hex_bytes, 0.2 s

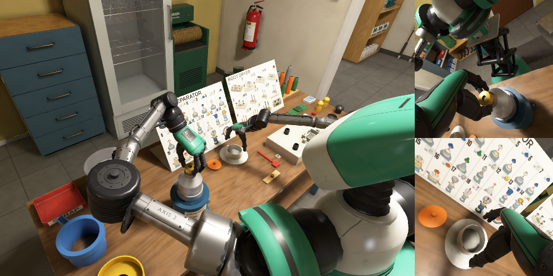R 180 775 904, 0 100 -1, -66 0 75, 96, tips 15 -9 124, 24 102 125, 7 102 125, -10 41 66, -22 39 59. L -23 594 563, 0 100 0, -85 0 53, 31, tips 14 -23 125, 24 -68 126, 6 -69 125, -10 -43 56, -22 -42 51. Camera 1586, 4 64 77, 100 -6 0

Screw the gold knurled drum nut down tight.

7FF7FF80080080080101A8008008008008008008008008008008008008008008008028067F67EA7F73329787FD83E7FF7FF7B57FE8007B78038058068107FA80D80E
